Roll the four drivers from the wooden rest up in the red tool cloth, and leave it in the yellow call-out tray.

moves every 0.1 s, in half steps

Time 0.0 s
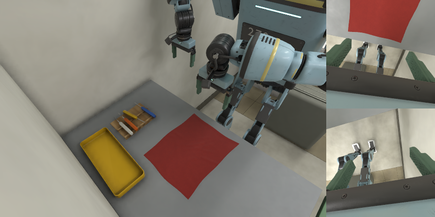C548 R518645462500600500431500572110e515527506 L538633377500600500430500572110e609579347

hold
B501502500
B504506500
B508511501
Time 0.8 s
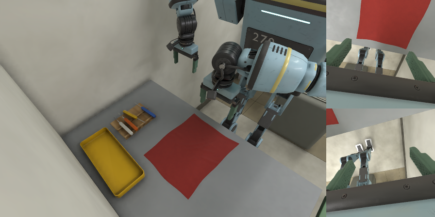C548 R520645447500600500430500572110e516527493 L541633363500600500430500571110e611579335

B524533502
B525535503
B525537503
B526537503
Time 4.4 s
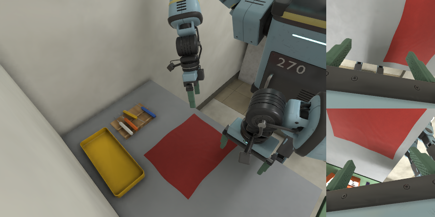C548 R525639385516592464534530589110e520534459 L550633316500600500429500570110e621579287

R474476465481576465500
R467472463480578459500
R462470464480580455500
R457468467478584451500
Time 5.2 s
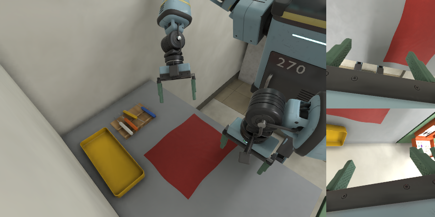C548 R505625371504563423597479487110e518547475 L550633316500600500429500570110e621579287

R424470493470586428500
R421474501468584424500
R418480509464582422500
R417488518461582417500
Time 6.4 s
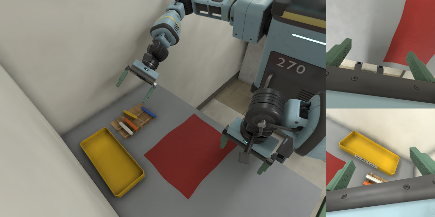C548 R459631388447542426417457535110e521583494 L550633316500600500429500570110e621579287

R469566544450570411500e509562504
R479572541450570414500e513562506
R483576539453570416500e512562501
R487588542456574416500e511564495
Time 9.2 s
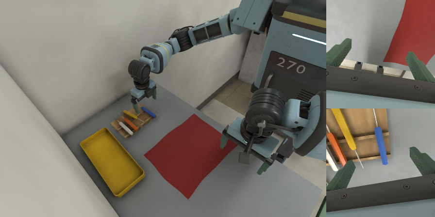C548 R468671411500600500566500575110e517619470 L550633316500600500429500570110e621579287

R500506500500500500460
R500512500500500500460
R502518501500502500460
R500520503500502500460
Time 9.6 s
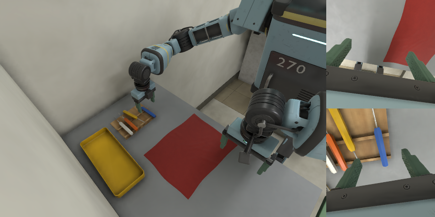C548 R468674411500600500566500575073e517620470 L550633316500600500429500570110e621579287

R502522504500500500460
R502522504500500500470
R503520502
R502520501
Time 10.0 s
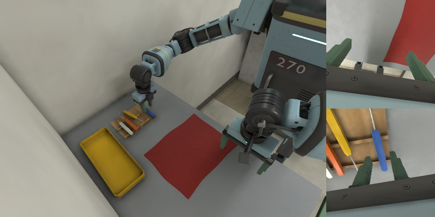C548 R469678411500600500566500575036e518622470 L550633316500600500429500570110e621579287

R502522501
R502524501
R502528501
R500532500
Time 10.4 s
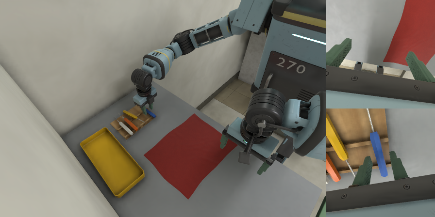C548 R469684411500600500567500575036e519624470 L550633316500600500429500570110e621579287

R500530500
R500524500500500500464
R500516500
R500508500
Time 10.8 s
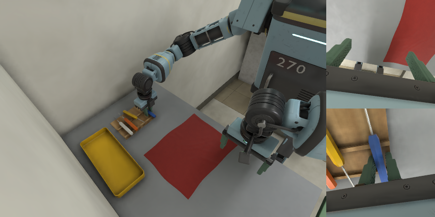C548 R469688411500600500567500575017e520626469 L550633316500600500429500570110e621579287

hold
R500502500
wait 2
R506478495500502500500 L508510503500510500460
R515456486e492482511 L517520507500522500460
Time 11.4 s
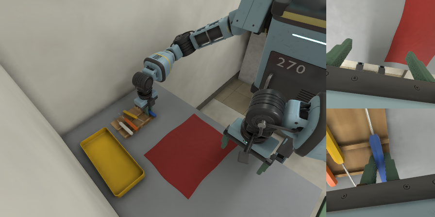C548 R470686411500600500567500574017e520625469 L551634316500600500432500574100e621579287

R529442469500502500500 L526526508500530500460
R546444452500504500500 L528530509500536500460
R563462434 L528530509500538500461
R573486427500502500500 L529532511500538500500
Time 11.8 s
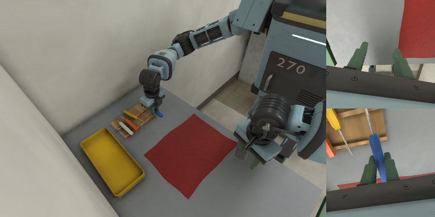C548 R481676400500600500569500573017e519624468 L557640318500600500454500589043e625583284

R578498423500502500500 L529534511500538500500
R578498420 L530534509500538500500
R578500420498502499500 L529532511500538500500
R578500420 L529532511500538500500e516510491
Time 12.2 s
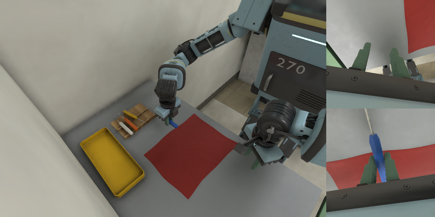C548 R498676383500600500570500572017e520632458 L563648321500600500481500598040e628587282

R579500421500502500500e507526437 L531532512500538500500e516508491
R579500421500502500500e499512436 L529532511500538500500e516510491
R579502421500502500500e501512432 L529534511501536498500
R575504423500502500500e511520428 L529532511501536498500
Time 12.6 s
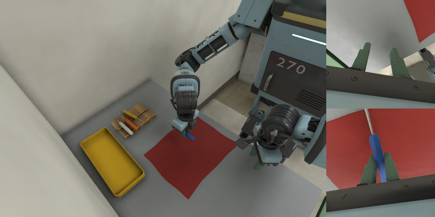C548 R515676367500600500571500571017e521636444 L569655323500600500508500600040e631589280

R567520435500504500500e522526437 L529532511500538500500
R555540446 L530532509500538500500
R538554463498502499500 L529532511500538500500
R522558479498502499500 L529532511500538500500
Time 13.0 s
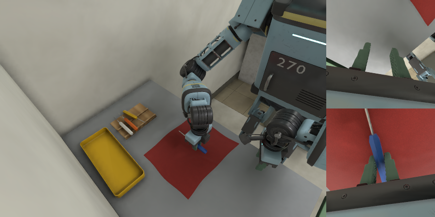C548 R526685357500600500572500569017e527641433 L576662325500600500536500593040e634593279

R510548492 L529532511500538500500
R504534498500500500510 L529530511500538500500
R501518498 L529532511500538500500
R499512502 L529532511500536500500
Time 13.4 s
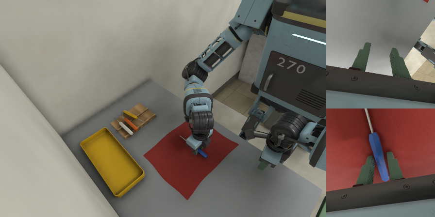C548 R527690356500600499573500569026e529643432 L582668328500600500561500579040e637596278

L523528509500532500500
L519522508500526500500
L510512502500514500500
L503504500
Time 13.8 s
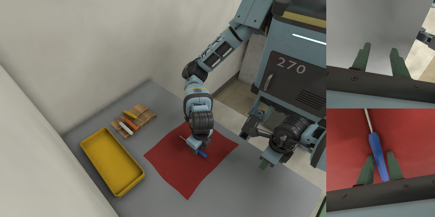C548 R527690356500600499573500569026e529644433 L586672329500600500573500569040e639598277

hold
hold
hold
hold
L497498498
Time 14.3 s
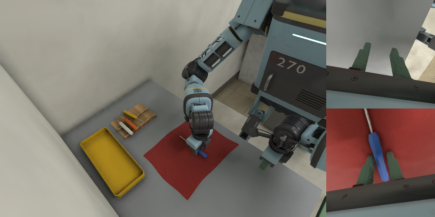C548 R527690356500600499573500569026e529644433 L585672329500600500572500569040e639598277

hold
hold
hold
R499494502
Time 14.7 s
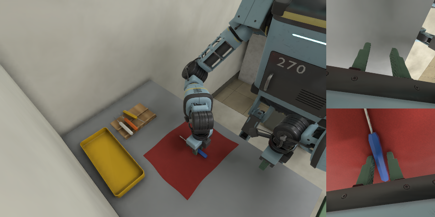C548 R527690356500600499573500569026e529644433 L585672329500600500572500569040e638598277

R494474505500500500506
R479448512498498499500
R465436522498496496500
R449446535498494496500e465466532
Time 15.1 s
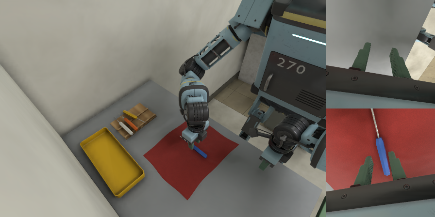C548 R521680359502600498571500570032e526641435 L585672329500600500572500569040e638598277

R436464543498494496500
R423480551
R418494555500496497500
R417502557500496497500
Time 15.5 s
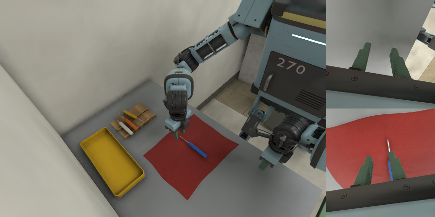C548 R505676370504600497569499573032e520634444 L585672329500600500572500569040e638598277

R416502558497496498500
R417502557497496498500
R416502558498496499500
R417502557498496499500
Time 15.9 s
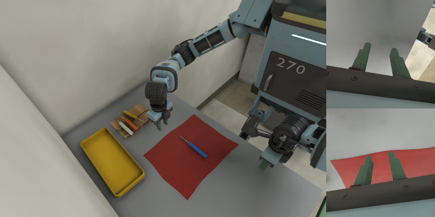C548 R487676382505600496566500575032e517629453 L585672329500600500572500569040e638598277

R417500557498496499500
R417500557500496497500
R418502555497496498500e485472507
R417502557497496498500
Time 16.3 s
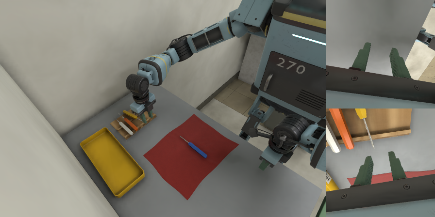C548 R468676394507600494564500577032e514624456 L585672329500600500572500569040e639598277

R416500558498496499500
R420502556500494497500
R421502554
R427502549498496499500
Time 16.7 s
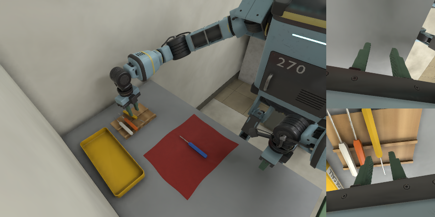C548 R451677405509599493562500579032e511618451 L585672329500600500572500569040e639598277

R438500540
R464500524500498500500
hold
hold
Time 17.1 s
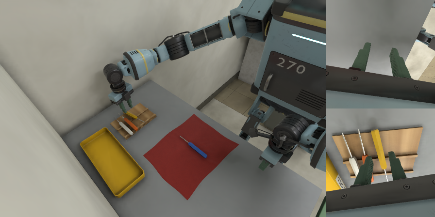C548 R444676409510599492561500580032e509615445 L585672329500600500572500569040e638598277

hold
R504516498
R507532497
R508544496
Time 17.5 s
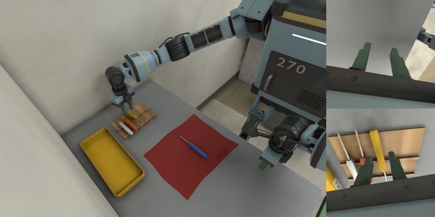C548 R445681409510599493561500579032e509616445 L585672329500600500572500569040e639598277

R507544497
R503540500
R502530501500498500468
R500518500
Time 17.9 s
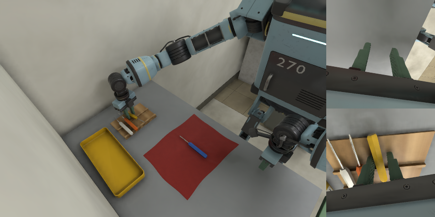C548 R446688409510599493560500580019e510618442 L585672329500600500572500569040e638598277

R500508500
hold
hold
hold
R506482495502502501500
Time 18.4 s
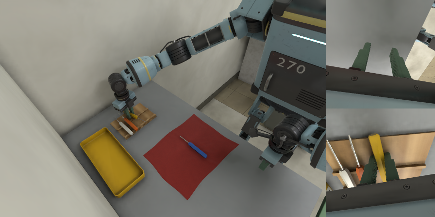C548 R446688409510599493560500580017e510618441 L585672329500600500572500569040e639598277

R517460490502504501500
R533444484500506503500
R552444475502506504500e509500565
R570460463503504502500
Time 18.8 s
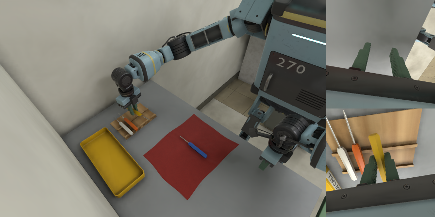C548 R454677405506600494563500578017e512619453 L585672329500600500572500569040e639598277

R584482456502504501500
R595496451502504501500
R596498450502504501500
R596500450502504501500
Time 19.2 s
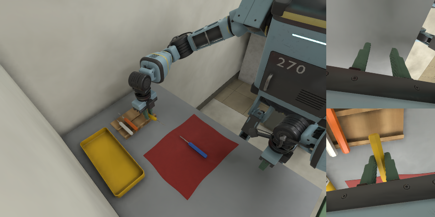C548 R474676395505600496565500576017e515623460 L585672329500600500572500569040e639598277

R596500450502506501500
R596500450
R596500450502504501500e509522487
R596500450502504501500e509522480
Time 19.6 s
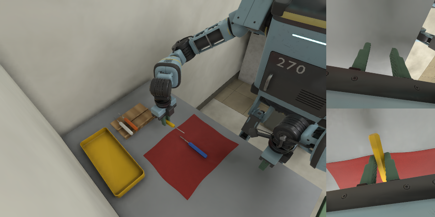C548 R495676384503600497568500573017e518628459 L585672329500600500572500569040e638598277

R596500450502504501500e511528471
R596500450502504501500e515532464 Le497494500
R595504451502504501500e517534458 L500502500
R582516455502504504500e519534459
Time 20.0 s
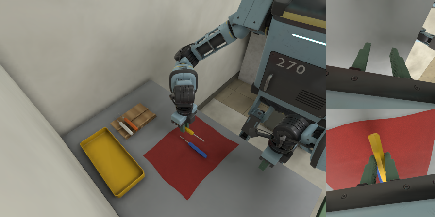C548 R516677374502600498570500571017e521634452 L585672329500600500572500569040e638597277

R568538465503506502500
R552552475503506502500
R533554484
R517548493
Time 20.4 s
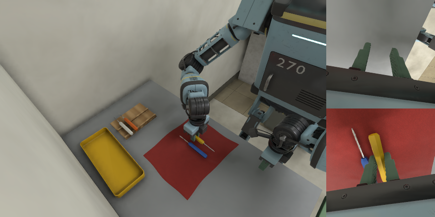C548 R526687370500600500572500569017e526641446 L585672329500600500572500569040e638597277

R506536499500500500510
R499522502
hold
R500508500
hold
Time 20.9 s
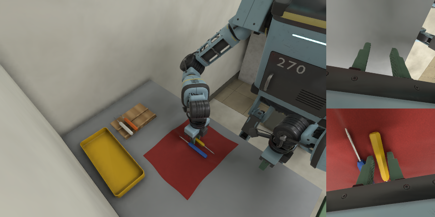C548 R526690369500600500572500569026e527642446 L585672329500600500572500569040e638597277

hold
hold
hold
hold
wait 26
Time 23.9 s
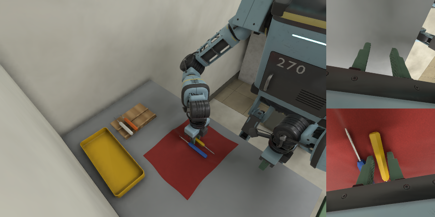C548 R526690369500600500572500569026e527643446 L585672329500600500572500569040e638597277

hold
hold
hold
hold
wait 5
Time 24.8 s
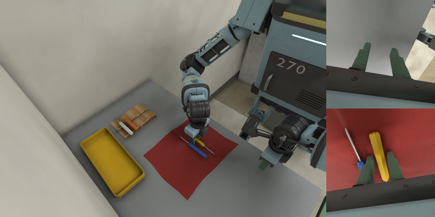C548 R526690369500600500572500569026e527643446 L585672329500600500572500569040e638597277

hold
hold
hold
hold
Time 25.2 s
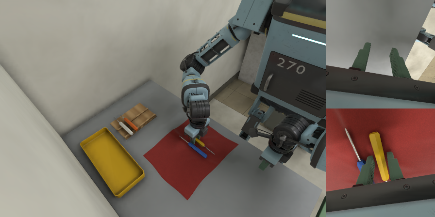C548 R526690369500600500572500569026e527643446 L585672329500600500572500569040e638597277

hold
hold
hold
hold
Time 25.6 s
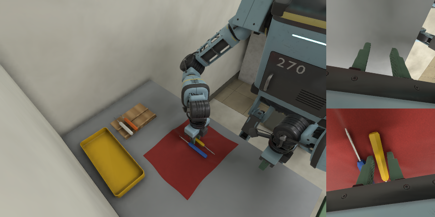C548 R526690369500600500572500569026e527643446 L585672329500600500572500569040e638597277

R497488500
R492468501500500500540
R472442505500500500540
R455434512500500500540
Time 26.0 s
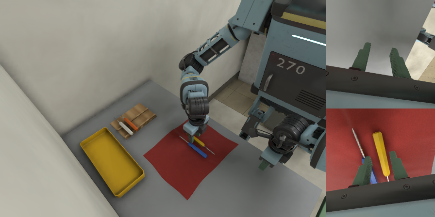C548 R523684370500600500572500569043e525641446 L585672329500600500572500569040e638597277

R430448520500500500528e469462513
R412472524e471460517
R401490526501500498500
R398498527
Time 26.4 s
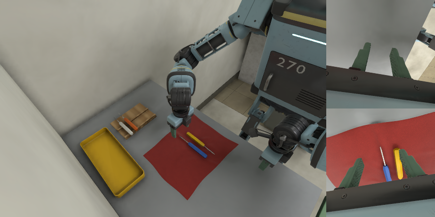C548 R506676374500600500572500569071e520633449 L585672329500600500572500569040e638597277

R395500529
R396502527
R395502529
R396502527500498500500
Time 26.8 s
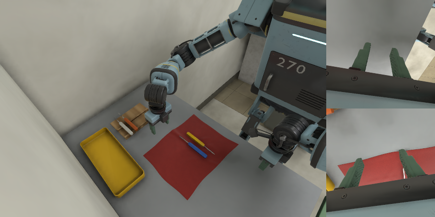C548 R483676380501600500572500569071e516628449 L585672329500600500572500569040e638597277

R396500527
R397500526
R397500526
R397502526
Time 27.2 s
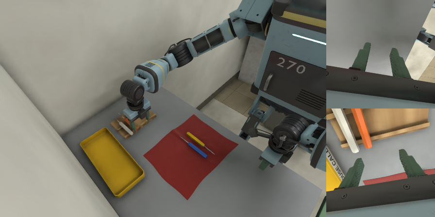C548 R460676385501600500572500569071e512622442 L585672329500600500572500569040e638597277

R406502522
R423500519
R456500511
R485500504
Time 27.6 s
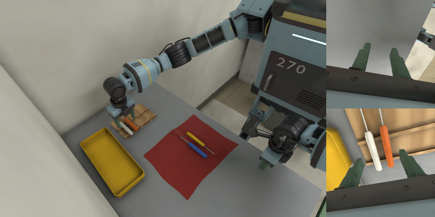C548 R444676389501600499572500569071e509615431 L585672329500600500572500569040e638597277

R498502499502498501500
hold
hold
R502516501
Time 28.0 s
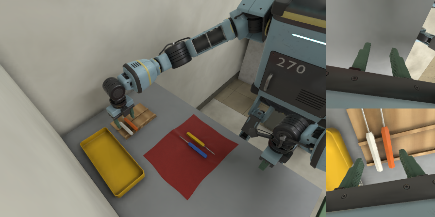C548 R444676389500600500571500570071e509615430 L585672329500600500572500569040e638597277

R505532503
R508544503500498500500
R505544503
R502538501
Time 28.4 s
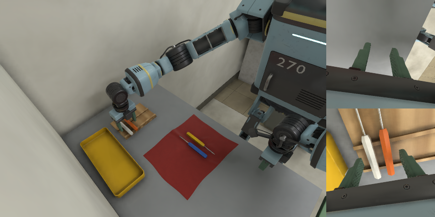C548 R445684390500600500571500571071e510617429 L585672329500600500572500569040e638597277

R500530500500500500460
R501518498500500500460
R500508500500500500460
R500502500500500500460
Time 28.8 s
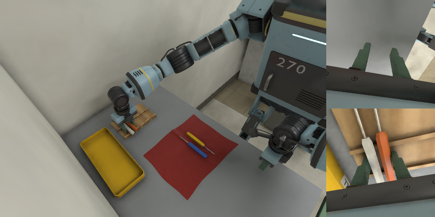C548 R445689390500600500571500571035e511618426 L585672329500600500572500569040e638597277

R500500500500500500465
hold
hold
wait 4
R507480497
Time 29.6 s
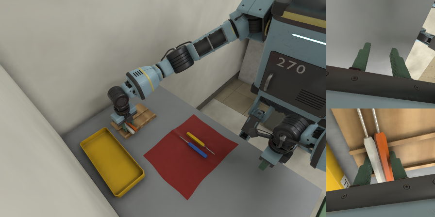C548 R445688390500600500571500571034e511618426 L585672329500600500572500569040e638597277

R518460495
R537448492499502502500e498510569
R554448489e501510572
R575462484e507516563
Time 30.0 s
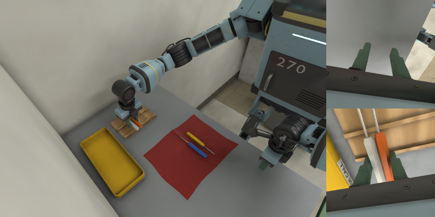C548 R454678388499600500571501570034e511620439 L585672329500600500572500569040e638597277

R590480480e512524552
R599494477e515524545 L500500500
R602498476
R605500476
